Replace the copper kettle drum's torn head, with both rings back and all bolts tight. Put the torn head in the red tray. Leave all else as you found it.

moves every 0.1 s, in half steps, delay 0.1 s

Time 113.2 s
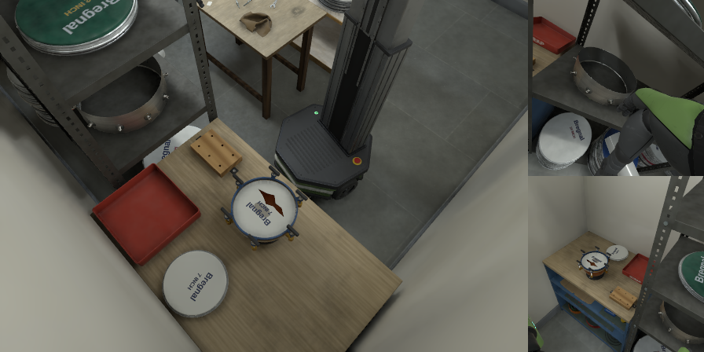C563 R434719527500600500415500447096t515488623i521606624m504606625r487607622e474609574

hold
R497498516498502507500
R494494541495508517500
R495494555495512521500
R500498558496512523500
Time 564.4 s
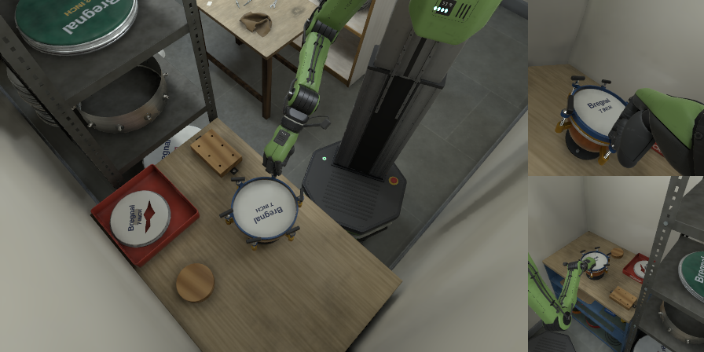C563 R513735373492596475440475424000t521544580i518545624m506543575r490540566e548695476

R494498496i499505502
R486498490500502500500
R477500485500504500500i499506502
R483500487i498507502
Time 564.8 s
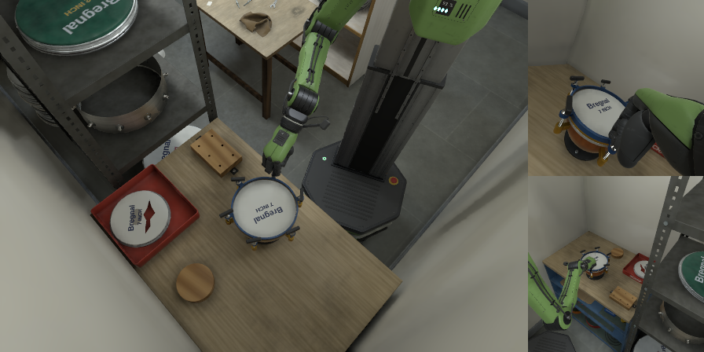C563 R512735372492596475439475425000t521544580i518545623m506543575r490540566e547695475

hold
Ri498506502
Ri498507502
R496500499
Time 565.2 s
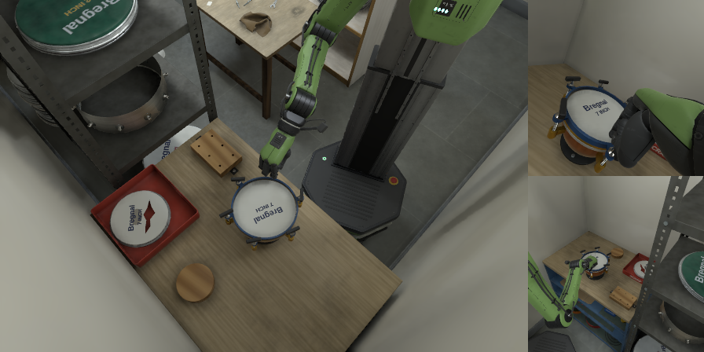C563 R510735371491596475438475425000t521544580i517547624m506543575r490540566e546696473

hold
R494500500
R486500509500502500500
R482500520500504500500
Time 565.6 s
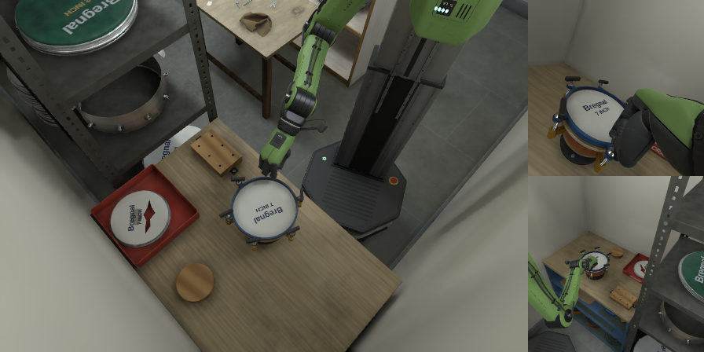C563 R510735371491596475438475426000t521544580i517548625m506543575r490540566e546696473

R485500516i499504501
hold
Ri499503501
Ri499503501
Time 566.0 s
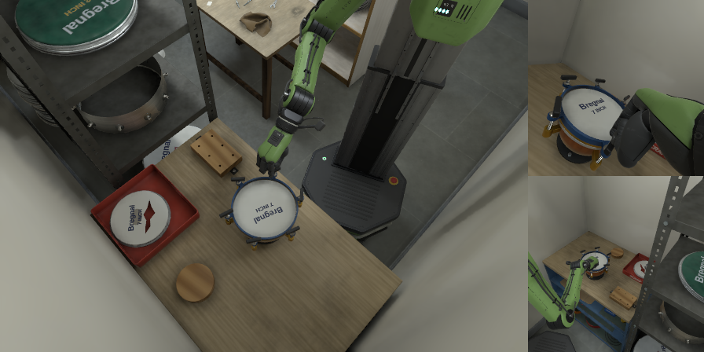C563 R509735372491596475437475427000t521544580i517551625m506543575r490540566e544694475

R491502510
R489502521i499501500
R488502530
R489502528i500498499
Ri500493498
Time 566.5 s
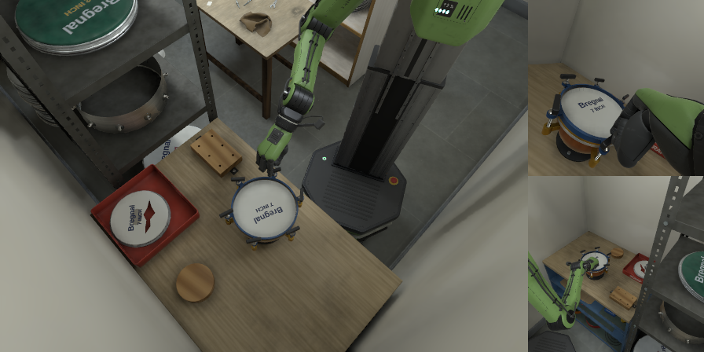C563 R508735374491596474437474427000t521544580i516555627m506543575r490540566e543693478

hold
Ri500489497
hold
R490502514i501489496
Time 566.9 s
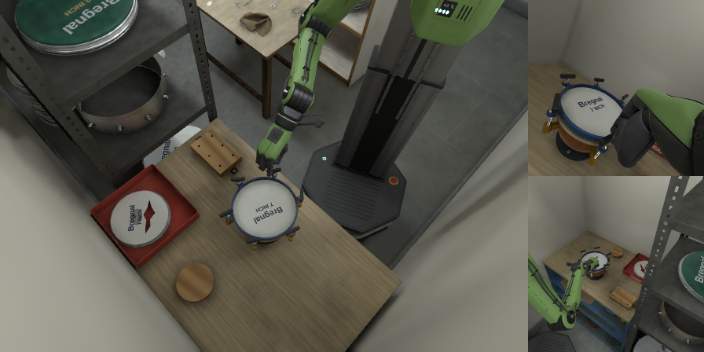C563 R508735374491596474437474426000t521544580i516557627m506543575r490540566e543693478

R491500499i501488496
R493494481502504499500i501488496
R495472481i501489496
R503454484500504500500i501493497
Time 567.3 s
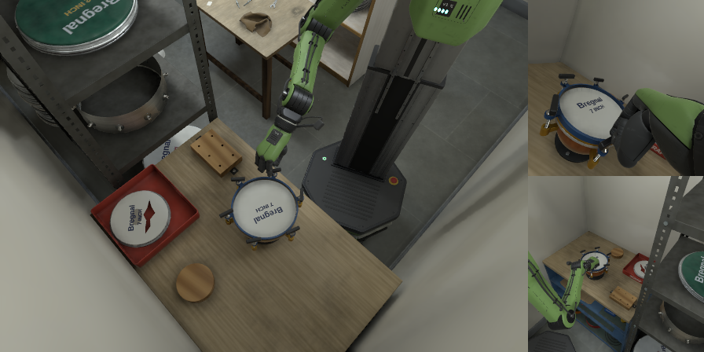C563 R507735372491596475436475427000t521544580i517549625m506543575r490540566e544694475

R528460477500498500500i500498499
R555476465502490499500i499504502
R573490456502484499500i499505502
R582498451502480499500
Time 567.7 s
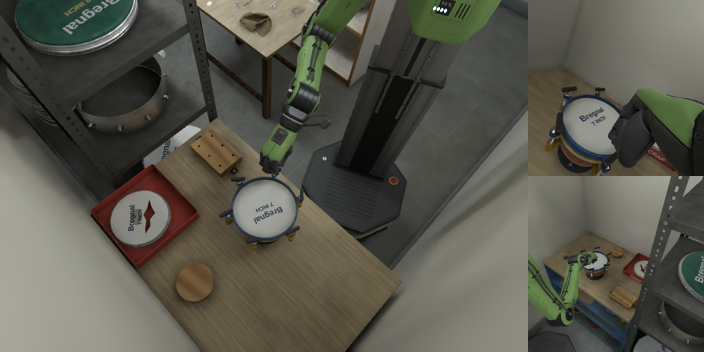C563 R513727368491597475438475426000t521544580i518544623m506543575r490540566e547697470

R586498449500478500500i500501500
R581496453498480501500i500502501
R558510466498486501500i500502501
R531530480498492501500
